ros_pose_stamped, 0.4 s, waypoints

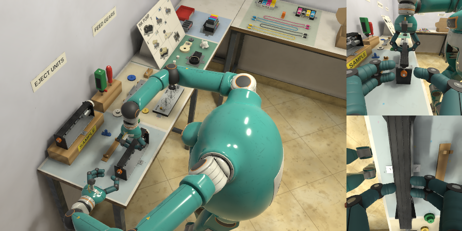R 407 68 940, 1 -1 -100, 100 1 1, 22, tips 0 -22 129, 12 17 130, -12 17 130. L 404 265 995, 2 -99 -15, -100 -2 -1, 30, tips 0 24 129, 12 -23 131, -12 -23 131. Base. Camera -80 910 2149, 24 -65 -72, -92 -39 5
right_pose: {position: {x: 0.4067, y: 0.0677, z: 0.9403}, orientation: {x: 0.703, y: 0.711, z: -0.002, w: 0.006}}
right_gripper: {position: 0.0219}
right_thumb: {thumb_x: 0.0000, thumb_y: -0.0219, thumb_z: 0.1292}
right_index: {index_x: 0.0115, index_y: 0.0171, index_z: 0.1301}
right_middle: {middle_x: -0.0115, middle_y: 0.0171, middle_z: 0.1303}
left_pose: {position: {x: 0.4039, y: 0.2648, z: 0.9948}, orientation: {x: 0.539, y: -0.533, z: 0.468, w: 0.454}}
left_gripper: {position: 0.0301}
left_thumb: {thumb_x: 0.0000, thumb_y: 0.0243, thumb_z: 0.1294}
left_index: {index_x: 0.0115, index_y: -0.0226, index_z: 0.1309}
left_middle: {middle_x: -0.0115, middle_y: -0.0233, middle_z: 0.1306}
base: {forward: 0.0000, left: 0.0000, turn_left: 0.000}

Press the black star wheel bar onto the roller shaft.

right_pose: {position: {x: 0.4076, y: 0.0675, z: 0.9283}, orientation: {x: 0.703, y: 0.711, z: -0.001, w: 0.007}}
right_gripper: {position: 0.0073}
right_thumb: {thumb_x: 0.0000, thumb_y: -0.0056, thumb_z: 0.1195}
right_index: {index_x: 0.0115, index_y: 0.0025, index_z: 0.1228}
right_middle: {middle_x: -0.0115, middle_y: 0.0025, middle_z: 0.1230}
left_pose: {position: {x: 0.4039, y: 0.2647, z: 0.9949}, orientation: {x: 0.539, y: -0.533, z: 0.468, w: 0.454}}
left_thumb: {thumb_x: 0.0000, thumb_y: 0.0247, thumb_z: 0.1300}
left_index: {index_x: 0.0115, index_y: -0.0221, index_z: 0.1308}
left_middle: {middle_x: -0.0115, middle_y: -0.0234, middle_z: 0.1305}
base: {forward: 0.0000, left: -0.0001, turn_left: 0.000}
